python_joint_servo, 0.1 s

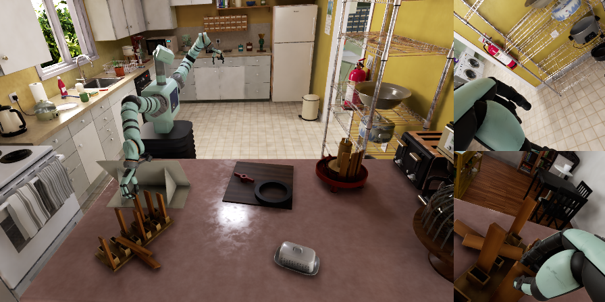R joints 31 120 -92 61 126 -37 91, 125 -884 181, 26 -13 -96, -46 -89 0, 6, tips 13 32 104, 20 50 105, 5 50 105. L joints 103 100 -49 114 146 -132 104, 358 350 458, 0 0 -100, -96 -29 0, 39, tips 13 -4 105, 13 -75 105, 5 -36 62. Torso joints 318. Base. Camera 624 -1725 879, -10 86 -50, 99 9 -5
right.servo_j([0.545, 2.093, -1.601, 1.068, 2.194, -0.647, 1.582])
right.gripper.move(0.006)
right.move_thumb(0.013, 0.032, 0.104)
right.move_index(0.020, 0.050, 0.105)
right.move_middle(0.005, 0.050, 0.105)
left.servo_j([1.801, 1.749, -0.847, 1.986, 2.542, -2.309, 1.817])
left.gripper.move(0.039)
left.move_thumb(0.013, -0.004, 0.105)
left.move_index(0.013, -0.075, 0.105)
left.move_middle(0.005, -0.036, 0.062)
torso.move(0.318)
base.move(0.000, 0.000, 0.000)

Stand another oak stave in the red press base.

right.servo_j([0.594, 2.089, -1.570, 0.957, 2.276, -0.764, 1.487])
right.gripper.move(0.000)
right.move_thumb(0.014, 0.046, 0.098)
right.move_index(0.019, 0.043, 0.102)
right.move_middle(0.005, 0.043, 0.102)
left.move_middle(0.005, -0.037, 0.062)
